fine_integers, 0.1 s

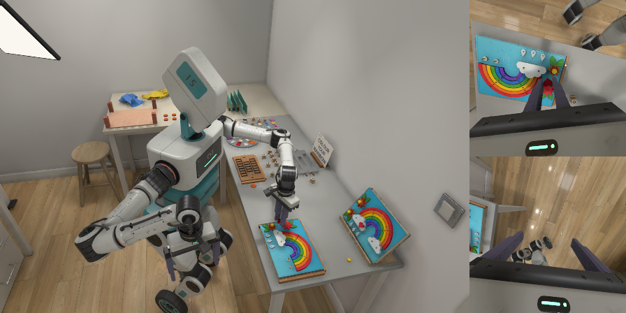R 330 -419 232, 0 0 -100, -64 -77 0, 128. L 475 18 89, -1 0 -100, -87 50 1, 24. Base. Camera 667 -861 1064, -34 73 -59, 90 44 2
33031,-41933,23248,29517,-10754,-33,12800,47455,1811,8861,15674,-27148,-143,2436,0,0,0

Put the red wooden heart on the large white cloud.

33030,-41946,23240,29532,-10760,-44,12800,49722,-2254,8729,12663,-28769,27,13,9,-1,-3
